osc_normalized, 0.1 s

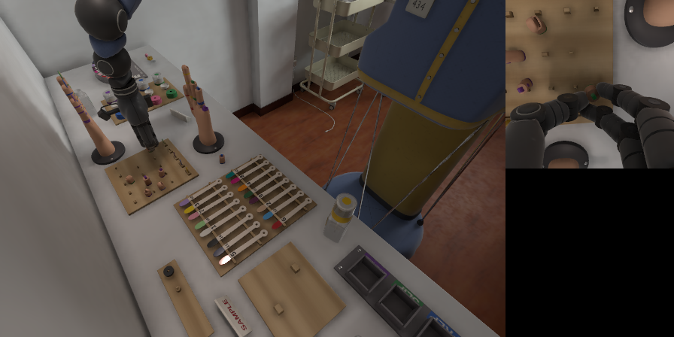R 833 -343 835, 2 -3 -100, -2 -100 3, 0, tips 0 -12 174, 15 17 178, -15 -3 173. Base. Camera 853 332 1365, -32 -58 -75, -85 53 -5

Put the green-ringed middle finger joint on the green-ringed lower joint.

[-0.020, 0.003, 0.082, -0.006, -0.002, -0.103, 1.00, 0.000, 0.000, 0.000, 0.000, 0.000, 0.000, 0.000, 0.000, 0.000, 0.000, 0.000, 0.000]
